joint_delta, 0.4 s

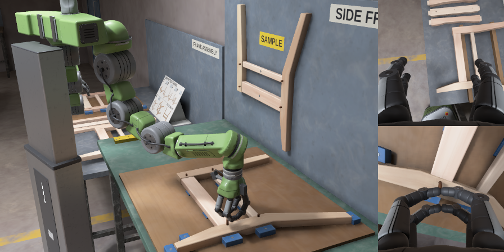R joints 80 11 46 48 131 133 50, 170 -685 898, 0 0 -100, 100 3 0, 0, tips 18 -6 131, 18 7 131, -18 7 131, -18 -7 131. L joints 63 28 -4 109 133 130 -138, 329 688 1004, 22 43 -88, 89 -46 0, 126, tips 18 74 147, 18 -74 147, -18 -74 147, -18 74 147. Torso joints 747. Base. Camera -664 -1455 1646, 61 71 -36, 75 -66 -3

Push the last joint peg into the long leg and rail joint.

R502501477506518474516500t500514489i500479485m500479484r500521484 L499499501502498502499500 B500500500
